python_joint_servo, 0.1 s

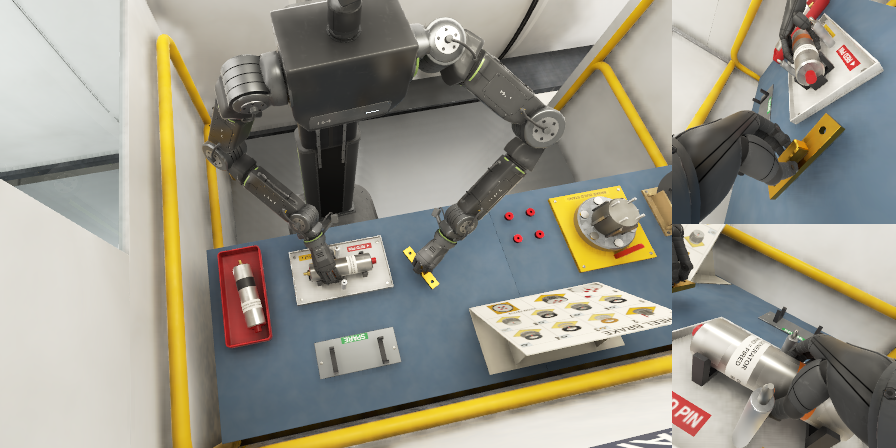R joints -16 25 -35 104 -24 -31 67, 369 -93 32, 21 31 -93, 98 -4 21, 49, tips 13 8 104, 18 70 106, 3 68 106, -10 67 102, -22 79 90. L joints 58 51 -111 97 19 -8 25, 432 156 60, 23 -1 -97, -34 93 -9, 11, tips 12 -27 104, 20 -51 105, 5 -51 105, -8 -36 46, -19 -36 42. Torso joints 928. Base. Camera 665 -182 1197, -35 10 -93, 26 97 1
right.servo_j([-0.273, 0.432, -0.607, 1.810, -0.414, -0.546, 1.178])
right.gripper.move(0.049)
right.move_thumb(0.013, 0.008, 0.104)
right.move_index(0.018, 0.070, 0.106)
right.move_middle(0.003, 0.068, 0.106)
right.move_ring(-0.010, 0.067, 0.102)
right.move_little(-0.022, 0.079, 0.090)
left.servo_j([1.011, 0.882, -1.939, 1.685, 0.324, -0.137, 0.442])
left.gripper.move(0.011)
left.move_thumb(0.012, -0.027, 0.104)
left.move_index(0.020, -0.051, 0.105)
left.move_middle(0.005, -0.051, 0.105)
left.move_ring(-0.008, -0.036, 0.046)
left.move_little(-0.019, -0.036, 0.042)
torso.move(0.928)
base.move(0.000, 0.000, 0.000)

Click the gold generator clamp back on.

right.servo_j([-0.278, 0.432, -0.606, 1.821, -0.413, -0.552, 1.178])
right.gripper.move(0.053)
right.move_thumb(0.013, 0.006, 0.104)
right.move_index(0.018, 0.073, 0.106)
right.move_middle(0.004, 0.070, 0.106)
right.move_ring(-0.010, 0.069, 0.102)
right.move_little(-0.022, 0.081, 0.089)
left.servo_j([1.015, 0.886, -1.941, 1.695, 0.325, -0.143, 0.442])
left.gripper.move(0.000)
left.move_thumb(0.015, -0.041, 0.100)
left.move_index(0.018, -0.042, 0.102)
left.move_middle(0.005, -0.046, 0.103)
left.move_ring(-0.008, -0.036, 0.047)
left.move_little(-0.018, -0.036, 0.042)
